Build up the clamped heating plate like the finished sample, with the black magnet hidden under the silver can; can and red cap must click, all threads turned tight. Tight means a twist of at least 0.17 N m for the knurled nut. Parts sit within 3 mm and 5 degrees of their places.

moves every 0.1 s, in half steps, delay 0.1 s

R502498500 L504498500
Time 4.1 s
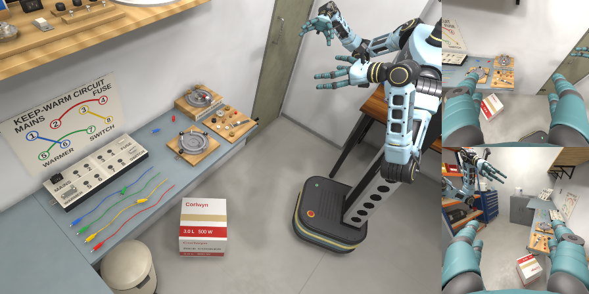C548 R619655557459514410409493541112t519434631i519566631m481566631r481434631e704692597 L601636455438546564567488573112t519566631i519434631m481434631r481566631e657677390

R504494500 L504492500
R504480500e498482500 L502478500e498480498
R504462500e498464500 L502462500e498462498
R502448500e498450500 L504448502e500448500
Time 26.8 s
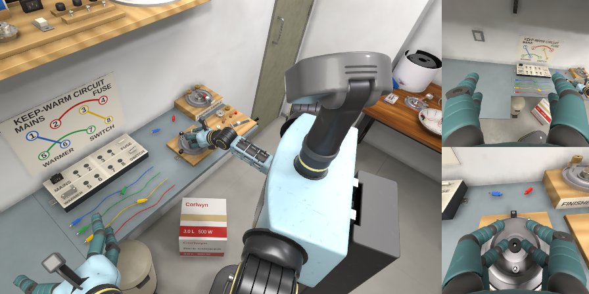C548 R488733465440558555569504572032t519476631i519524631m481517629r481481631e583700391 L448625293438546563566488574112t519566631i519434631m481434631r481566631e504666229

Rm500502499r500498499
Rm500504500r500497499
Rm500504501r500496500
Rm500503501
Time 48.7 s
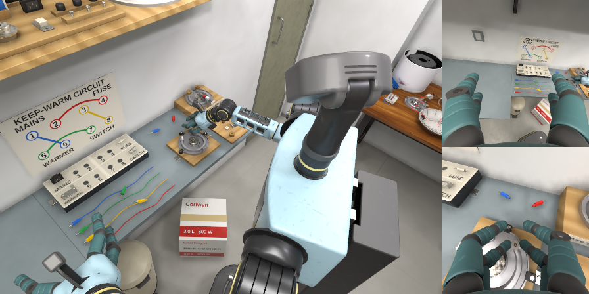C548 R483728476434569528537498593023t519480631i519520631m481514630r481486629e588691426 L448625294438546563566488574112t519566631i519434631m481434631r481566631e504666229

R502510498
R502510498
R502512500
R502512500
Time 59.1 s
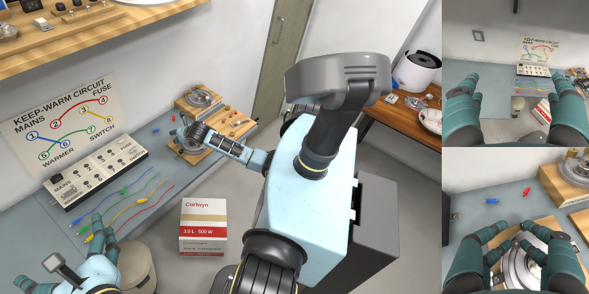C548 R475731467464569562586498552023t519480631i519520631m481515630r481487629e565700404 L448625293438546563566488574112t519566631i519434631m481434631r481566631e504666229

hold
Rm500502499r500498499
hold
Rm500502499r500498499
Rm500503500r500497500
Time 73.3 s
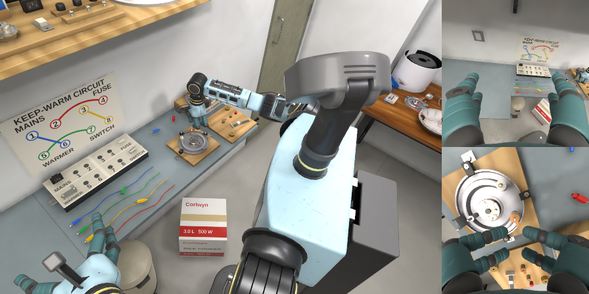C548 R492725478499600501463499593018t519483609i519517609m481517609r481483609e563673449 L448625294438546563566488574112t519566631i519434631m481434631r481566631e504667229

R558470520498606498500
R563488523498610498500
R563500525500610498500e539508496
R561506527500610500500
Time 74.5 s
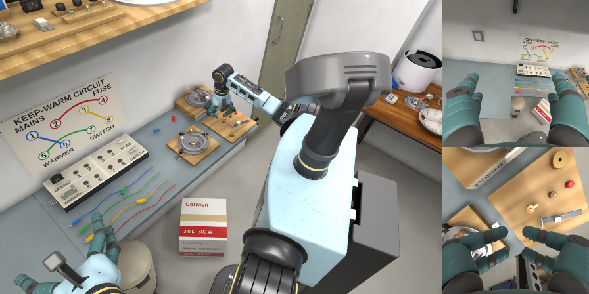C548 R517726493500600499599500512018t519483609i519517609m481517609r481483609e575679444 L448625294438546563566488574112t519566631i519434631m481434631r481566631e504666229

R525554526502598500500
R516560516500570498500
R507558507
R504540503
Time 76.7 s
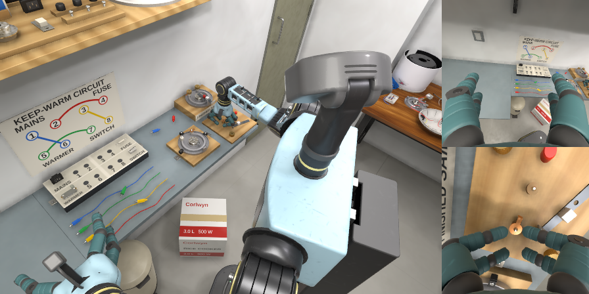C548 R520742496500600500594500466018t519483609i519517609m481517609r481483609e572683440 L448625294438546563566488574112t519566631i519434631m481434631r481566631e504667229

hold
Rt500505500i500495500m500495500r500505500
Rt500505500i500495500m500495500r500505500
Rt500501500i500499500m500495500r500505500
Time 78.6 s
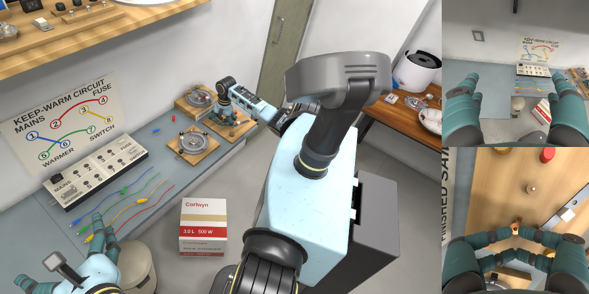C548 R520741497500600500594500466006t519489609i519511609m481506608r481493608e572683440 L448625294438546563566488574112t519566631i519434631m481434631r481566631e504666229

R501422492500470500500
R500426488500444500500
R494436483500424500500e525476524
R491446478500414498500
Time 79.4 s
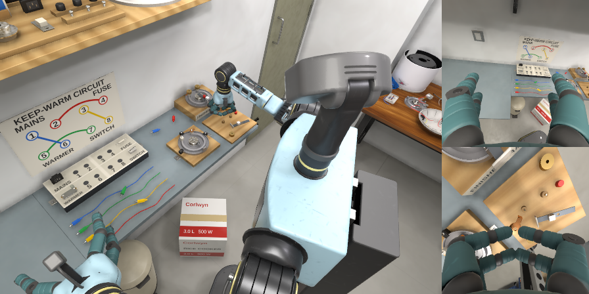C548 R517722492500600502595499532006t519489609i519511609m481506608r481493608e578677446 L448625294438546563566488574112t519566631i519434631m481434631r481566631e504666229

R468478469500410500500
R466482471500410502500
R464486472500410502500
R462488472500410502500
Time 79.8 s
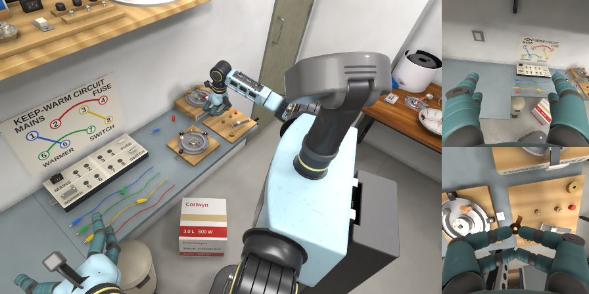C548 R511718487499600502567499574006t519489609i519511609m481506608r481493608e577674448 L448625294438546563566488574112t519566631i519434631m481434631r481566631e504666229

R460492472500410502500
R459496474500410502500
R457498474500410502500
R455500475500410502500
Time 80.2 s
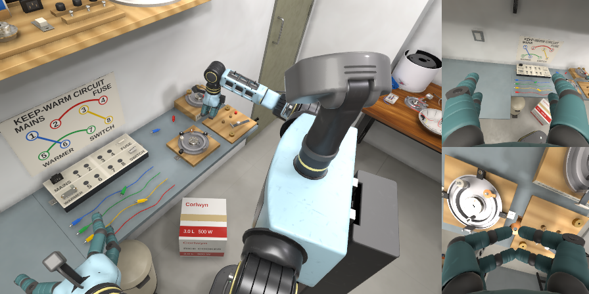C548 R504717483498600501523499597006t519489609i519511609m481506608r481493608e574672450 L448625294438546563566488574112t519566631i519434631m481434631r481566631e504666229

R451502475500410502500
R449504474500410502500
R449508472500410502500
R449512472500408502500
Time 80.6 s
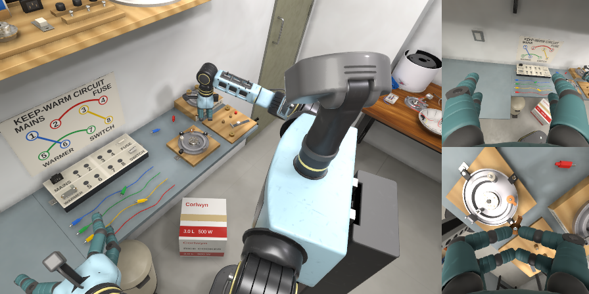C548 R496718479497600500473499596006t519489609i519511609m481506608r481493608e568671451 L448625294438546563566488574112t519566631i519434631m481434631r481566631e504666229

R447516472500410502500
R445518474499410504500
R445522474499410504500
R447526472500410502500
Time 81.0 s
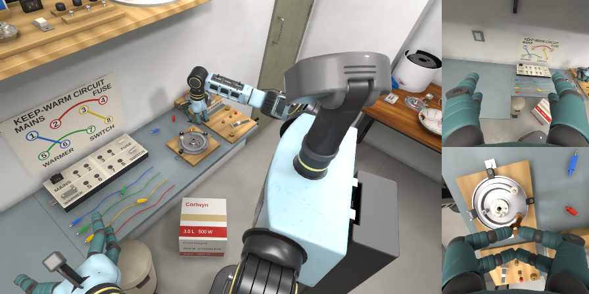C548 R488721475497600498430499572006t519489609i519511609m481506608r481494608e560671450 L448625294438546563566488574112t519566631i519434631m481434631r481566631e504667229

R449532472500410502500
R453538475500416502500
R466546481500440502500
R480548487
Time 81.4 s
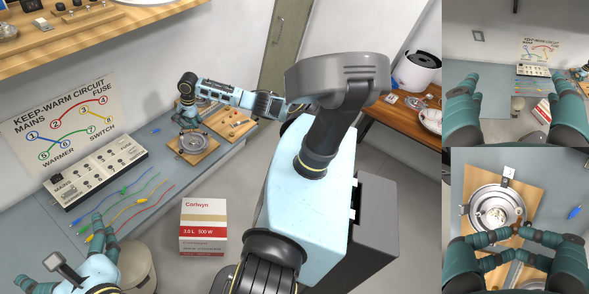C548 R479726470498600496405499531006t519489609i519511609m481506608r481494608e553671448 L448625294438546563566488574112t519566631i519434631m481434631r481566631e504667229

R491536491
R499520496
R500508498
hold
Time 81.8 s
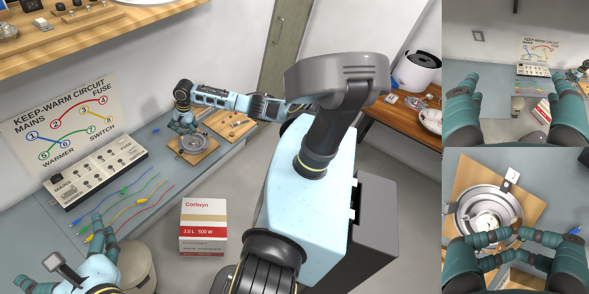C548 R477732469498600496402498522006t519489609i519511609m481506608r481494608e551672447 L448625294438546563566488574112t519566631i519434631m481434631r481566631e504667229

hold
hold
R504500501503502492500
R504502501506504487500
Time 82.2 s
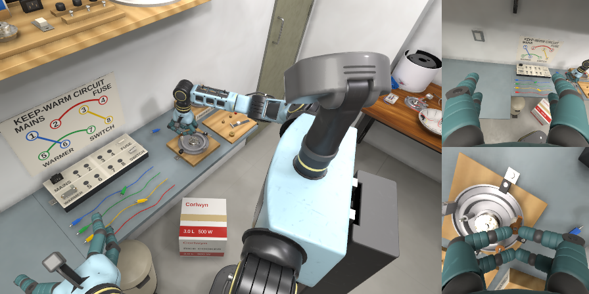C548 R477732469498600496403499522006t519489609i519511609m481506608r481494608e551672446 L448625294438546563566488574112t519566631i519434631m481434631r481566631e504667229

R504502501506504487500
hold
R502500498503502496500
hold
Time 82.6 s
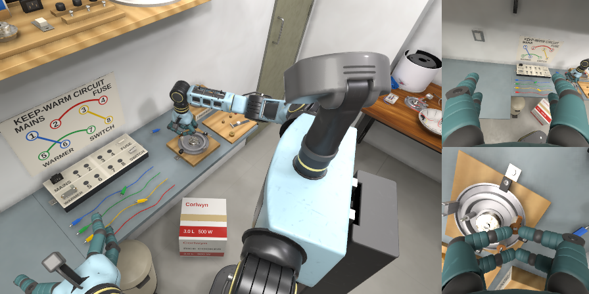C548 R477733469504600499403504524006t519489609i519511609m481506608r481494608e548672446 L448625293438546563566488574112t519566631i519434631m481434631r481566631e504667229

hold
hold
R502500498
R502502498500500498500
R504504499501502496500
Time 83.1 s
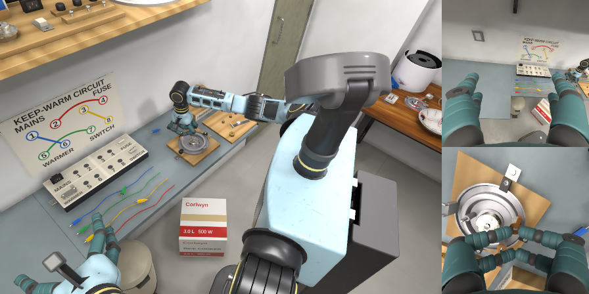C548 R477733469504600499403504524006t519489609i519511609m481506608r481494608e548672445 L448625294438546563566488574112t519566631i519434631m481434631r481566631e504667229

R504506501
R504506501
R502508500
R502508500
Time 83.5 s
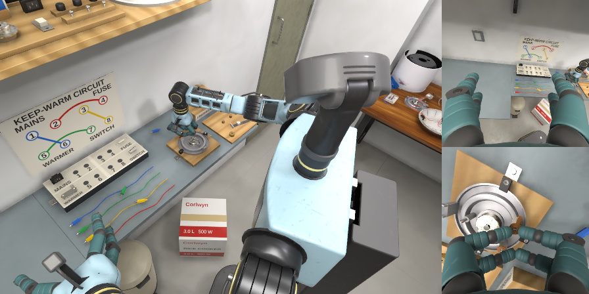C548 R478734469506600499403506525006t519489609i519511609m481506608r481494608e547672445 L448625293438546563566488574112t519566631i519434631m481434631r481566631e504667229

R502510498
R502510498
R502512498
R502510500
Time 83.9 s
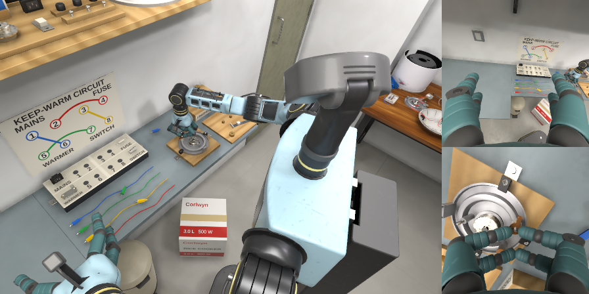C548 R478736469506600499403506525006t519489609i519511609m481506608r481494608e547673445 L448625293438546563566488574112t519566631i519434631m481434631r481566631e504667229

hold
hold
hold
Ri500496498
Rt500501500i500499500m500499500r500501500
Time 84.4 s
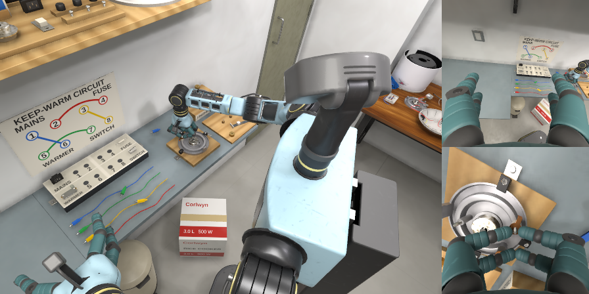C548 R478737469506600499403506525006t519489609i519511609m481506608r481494608e546673444 L448625293438546563566488574112t519566631i519434631m481434631r481566631e504667229

Rt500499500i500501500m500501500r500499500
Rt500496500i500504500m500503500r500497500
Rt500494500i500506500m500506500r500494500
Rt500496500i500507500m500508500r500492500
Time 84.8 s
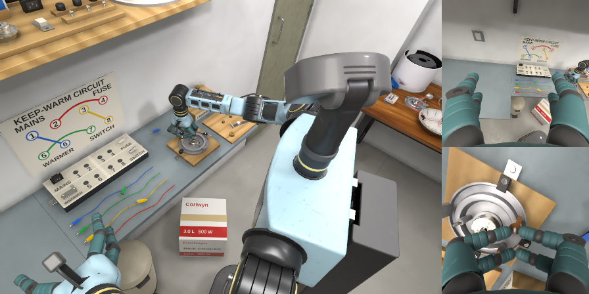C548 R478737469506600499403506525012t519486609i519514609m481509608r481491608e546673444 L448625293438546563566488574112t519566631i519434631m481434631r481566631e504667229

Rt500498500i500503500m500507501r500493501
Rm500505501
hold
Rr500498500
Rr500499500
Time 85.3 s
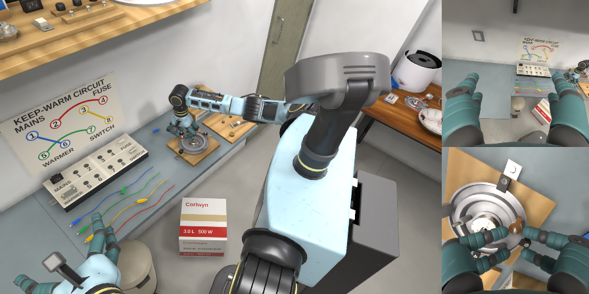C548 R478737469506600499403506525017t519484609i519517609m481516609r481484609e546673444 L448625293438546563566488574112t519566631i519434631m481434631r481566631e504667229

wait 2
R502488498
R502478498
R502468498
R502466500
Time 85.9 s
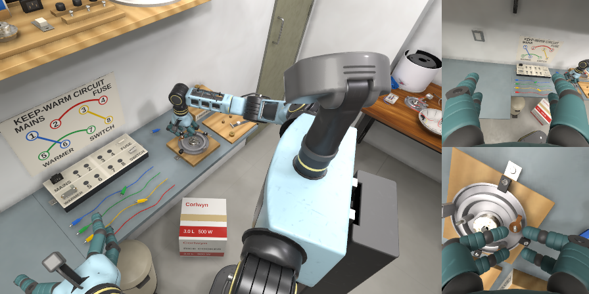C548 R478734469506600499403506525017t519484609i519517609m481516609r481484609e547672445 L448625293438546563566488574112t519566631i519434631m481434631r481566631e504667229

R502472500
hold
hold
hold
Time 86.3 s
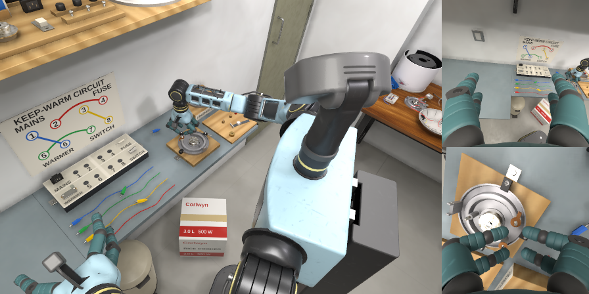C548 R478731469506600499403506525017t519484609i519517609m481516609r481484609e547671446 L448625293438546563566488574112t519566631i519434631m481434631r481566631e504667229

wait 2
Rt500494507i500505507m500506507r500494507
Rt500480518i500520519m500521519r500479519
Rt500463521i500538522m500539522r500461522
Rt500458515i500540517m500540517r500460517
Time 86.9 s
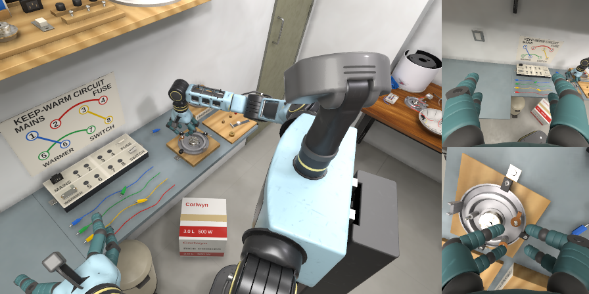C548 R478731469506600499403506525051t519466626i519532625m481532625r481467625e547671446 L448625293438546563566488574112t519566631i519434631m481434631r481566631e504667229

Rt500471506i500534506m500534506r500466506
Rt500484500r500481500
Rt500494499i500509499
hold
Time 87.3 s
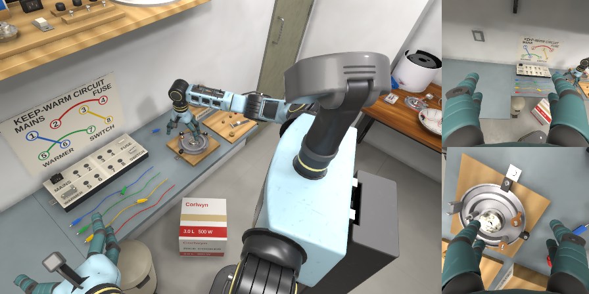C548 R478731469506600499403506525112t519435631i519565631m481565631r481435631e547671446 L448625293438546563566488574112t519566631i519434631m481434631r481566631e504667229

R502498498t500505500i500494500m500494500r500506500
R502492498t500512500i500488500m500488500r500512500
R504480499m500488500r500512500
R504452501500502500500t500511500i500489500m500489500r500511500
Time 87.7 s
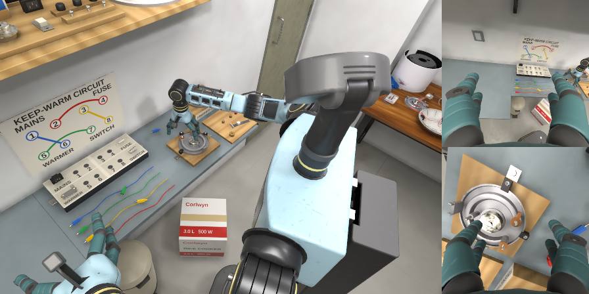C548 R478730469506600499403506525096t519444632i519557631m481556631r481444631e547671446 L448625293438546563566488574112t519566631i519434631m481434631r481566631e504667229

R508428501498510502500t500511500i500489500m500489500r500511500
R519418507487538506500t500511500i500489500m500489500r500511500
R536426513478570513500t500511500i500489500m500489500r500511500e547488525
R558450520471594520500t500511500i500489500m500489500r500511500
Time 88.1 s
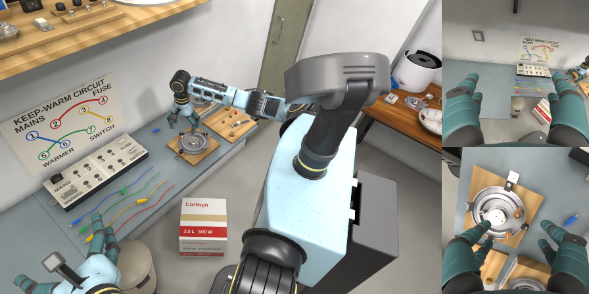C548 R480719470502600494409505541072t519457632i519545631m481545631r481456631e551669449 L448625293438546563566488574112t519566631i519434631m481434631r481566631e504667229

R573472525470606524500t500511500i500489500m500489500r500511500
R583492528471610530500t500511500i500489500m500489500r500511500
R589500527475610533500t500512500i500488500m500488500r500512500
R591504527483610536500t500505500i500488500m500489500r500511500e658528466
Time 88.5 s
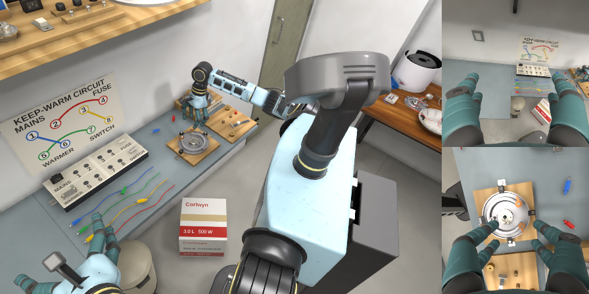C548 R491716474479596483447503585047t519470632i519533632m481533632r481468631e572672450 L448625294438546563566488574112t519566631i519434631m481434631r481566631e504667229

R594504524488610539500t500506500i500495500m500495500r500506500e655538438
R596506522494612540500t500502499i500498499m500498499r500502499e645552404
R602508523500612538500t500507498i500494498m500493498r500506498e629560375
R606510523509614538500t500501500i500497500m500497500r500502500
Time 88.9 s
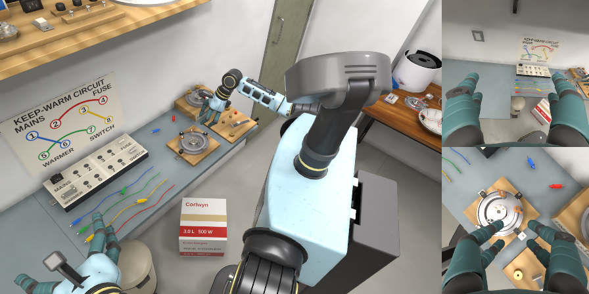C548 R504717478453588500504503600035t519476631i519527631m481526631r481474631e595679438 L448625294438546563566488574112t519566631i519434631m481434631r481566631e504666229

R608512522515614537500i500498500m500498500
R607516518521614533500
R603522513526614530500t500499500
R590538509530612527500
